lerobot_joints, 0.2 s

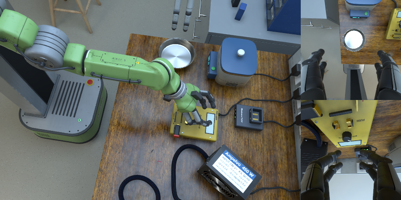R joints -1 28 6 51 156 46 94, 765 -214 98, 71 -11 -69, 16 99 0, 45, tips 18 -31 146, 18 31 147, -18 31 147, -18 -31 147. L joints -12 31 44 33 127 139 -131, 631 80 261, 0 0 -100, 0 -100 0, 126, tips 18 74 147, 18 -74 147, -18 -74 147, -18 74 147. Torso joints 769. Camera 609 -541 894, -5 40 -92, 99 15 2
{"right_j1.pos": -1.4, "right_j2.pos": 28.0, "right_j3.pos": 5.8, "right_j4.pos": 51.3, "right_j5.pos": 156.2, "right_j6.pos": 46.5, "right_j7.pos": 94.3, "right_grip.pos": 36, "right_thumb_x.pos": 18.4, "right_thumb_y.pos": -31.0, "right_thumb_z.pos": 146.4, "right_index_x.pos": 18.4, "right_index_y.pos": 30.5, "right_index_z.pos": 146.8, "right_middle_x.pos": -18.4, "right_middle_y.pos": 30.5, "right_middle_z.pos": 146.8, "right_ring_x.pos": -18.4, "right_ring_y.pos": -30.5, "right_ring_z.pos": 146.8, "left_j1.pos": -12.1, "left_j2.pos": 31.1, "left_j3.pos": 43.8, "left_j4.pos": 33.4, "left_j5.pos": 127.0, "left_j6.pos": 138.7, "left_j7.pos": -130.9, "left_grip.pos": 100, "left_thumb_x.pos": 18.4, "left_thumb_y.pos": 74.0, "left_thumb_z.pos": 146.6, "left_index_x.pos": 18.4, "left_index_y.pos": -74.1, "left_index_z.pos": 146.5, "left_middle_x.pos": -18.4, "left_middle_y.pos": -74.1, "left_middle_z.pos": 146.5, "left_ring_x.pos": -18.4, "left_ring_y.pos": 74.1, "left_ring_z.pos": 146.5, "t1.pos": 768.9}

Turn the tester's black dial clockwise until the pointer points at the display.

{"right_j1.pos": -1.5, "right_j2.pos": 28.2, "right_j3.pos": 5.5, "right_j4.pos": 50.9, "right_j5.pos": 156.2, "right_j6.pos": 46.0, "right_j7.pos": 94.6, "right_grip.pos": 36, "right_thumb_x.pos": 18.4, "right_thumb_y.pos": -30.7, "right_thumb_z.pos": 146.8, "right_index_x.pos": 18.4, "right_index_y.pos": 30.9, "right_index_z.pos": 146.9, "right_middle_x.pos": -18.4, "right_middle_y.pos": 30.9, "right_middle_z.pos": 146.9, "right_ring_x.pos": -18.4, "right_ring_y.pos": -30.9, "right_ring_z.pos": 146.9, "left_j1.pos": -12.1, "left_j2.pos": 31.2, "left_j3.pos": 43.7, "left_j4.pos": 33.4, "left_j5.pos": 127.0, "left_j6.pos": 138.6, "left_j7.pos": -130.8, "left_grip.pos": 100, "left_thumb_x.pos": 18.4, "left_thumb_y.pos": 74.0, "left_thumb_z.pos": 146.6, "left_index_x.pos": 18.4, "left_index_y.pos": -74.1, "left_index_z.pos": 146.5, "left_middle_x.pos": -18.4, "left_middle_y.pos": -74.1, "left_middle_z.pos": 146.5, "left_ring_x.pos": -18.4, "left_ring_y.pos": 74.1, "left_ring_z.pos": 146.5, "t1.pos": 768.9}
